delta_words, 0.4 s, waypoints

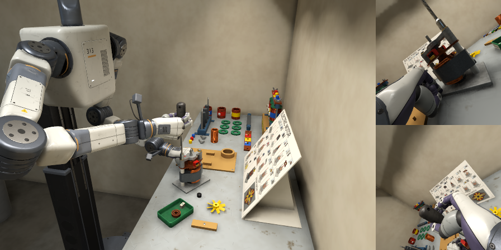R -26 332 856, 33 9 94, 94 7 -34, 25, tips 16 24 125, 25 63 126, 7 64 126, -10 43 56, -22 41 51. L 22 628 959, 58 77 -26, -71 64 31, 0, tips 21 -44 80, 17 -51 125, 6 -44 74, -10 -41 66, -22 -39 60. Base. Camera 644, 0 39 92, 100 1 0

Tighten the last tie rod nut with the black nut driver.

R right 4 down 3 near 1 cw 7 close 15t504546479i496479492m498475487r500500500l500500500 L right 1 down 17 away 3 tipaway 1 tipleft 2t500500500i500503498m500500500r500500500l500500499 B500500500
